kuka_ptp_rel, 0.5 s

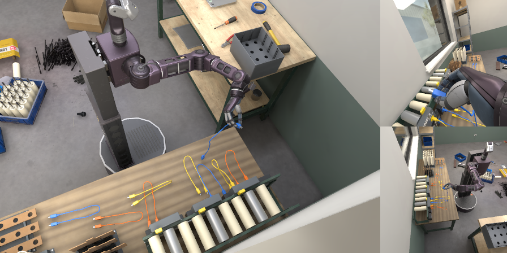R joints 84 -1 68 87 48 68 -59, 336 -572 1216, -5 -84 -54, -100 5 0, 10, tips 12 27 104, 20 49 105, 4 51 105, -8 36 47, -18 35 43. Torso joints 724. Base. Camera -202 -940 2232, 30 39 -87, 86 -50 8

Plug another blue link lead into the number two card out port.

PTP_REL {A1 -0.08, A2 0.12, A3 -0.01, A4 -0.51, A5 -0.07, A6 0.28, A7 0.30}
GRIP(0.0)
SET_base({forward 13.5, left -1.5, turn_left 0.03})
